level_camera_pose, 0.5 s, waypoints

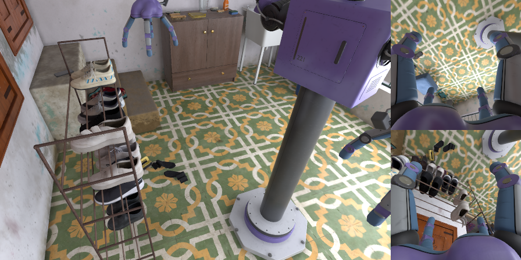R -192 360 1031, 0 100 0, 11 0 -99, 195, tips 0 -110 179, 109 0 179, 0 109 179, -109 0 179. L 401 363 276, 0 100 0, -58 0 81, 195, tips 0 110 179, 110 0 179, 0 -110 179, -110 0 179. Camera 1562, 1 64 77, 100 -1 0
R452590508500600500511500401195t500500500i500500500m500500500r500500500 L600591319500600500442500581195t500500500i500500500m500500500r500500500

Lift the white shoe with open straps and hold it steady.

R450589503502600492502492400173t500513499i486500499m500485499r515500499 L596590319494599510437489577195
